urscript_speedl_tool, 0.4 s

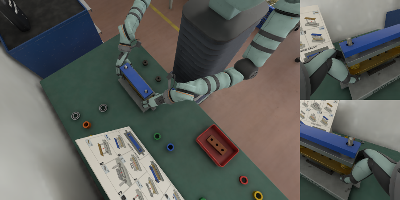R -147 690 412, 32 82 -47, -78 -6 -63, 39, tips 12 13 105, 19 69 105, 5 62 105. L -39 689 270, -40 82 40, 79 9 60, 40, tips 13 -13 105, 20 -68 106, 5 -63 105. Base. Camera 1560, -4 93 36, 100 5 0

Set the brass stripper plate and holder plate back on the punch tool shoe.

speedl(in_tool([-0.009, -0.002, 0.015, 0.00, 0.00, 0.00]), a=5) # right
rq_move(179) # right
set_thumb([0.000, 0.000, 0.000]) # right
set_index([0.000, 0.000, 0.000]) # right
set_middle([0.000, 0.000, 0.000]) # right
speedl(in_tool([-0.009, 0.002, 0.017, 0.00, 0.00, 0.00]), a=5) # left
rq_move(177) # left
set_thumb([0.000, 0.000, 0.000]) # left
set_index([0.000, 0.000, 0.000]) # left
set_middle([0.000, 0.000, 0.000]) # left
set_base([0.000, 0.000, 0.000])
